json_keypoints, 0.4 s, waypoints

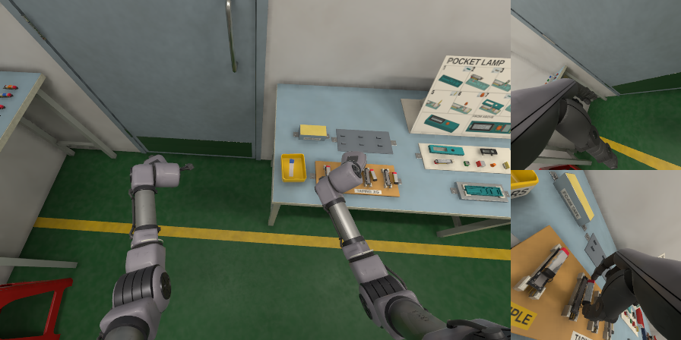R 451 -468 865, -18 -45 -87, 89 -45 6, 30, tips 15 15 124, 23 75 125, 5 44 67, -12 41 59, -27 39 54. L 663 219 834, 3 20 -98, -93 -34 -10, 96, tips 15 12 123, 26 -105 124, 5 -106 125, -16 -106 122, -40 -102 103. Base. Camera 218 -17 1644, 40 -12 -91, -29 -96 0
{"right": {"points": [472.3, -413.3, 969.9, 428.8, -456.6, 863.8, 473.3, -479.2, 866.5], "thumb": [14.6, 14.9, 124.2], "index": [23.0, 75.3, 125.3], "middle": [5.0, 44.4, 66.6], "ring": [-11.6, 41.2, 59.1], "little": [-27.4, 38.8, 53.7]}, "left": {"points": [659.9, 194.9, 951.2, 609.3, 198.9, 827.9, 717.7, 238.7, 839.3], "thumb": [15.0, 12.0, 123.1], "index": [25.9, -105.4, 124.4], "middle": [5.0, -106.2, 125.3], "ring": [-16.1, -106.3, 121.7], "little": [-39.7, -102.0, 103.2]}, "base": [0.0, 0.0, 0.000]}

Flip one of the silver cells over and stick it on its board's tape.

{"right": {"points": [480.3, -388.7, 953.0, 437.2, -454.5, 860.6, 468.8, -469.7, 863.5], "thumb": [16.6, 20.9, 124.2], "index": [23.1, 69.9, 124.5], "ring": [-11.4, 41.3, 59.1], "little": [-27.1, 38.7, 54.3]}, "left": {"points": [659.6, 194.9, 951.0, 608.9, 198.9, 827.8, 717.3, 238.6, 839.1]}, "base": [0.0, -0.1, 0.000]}
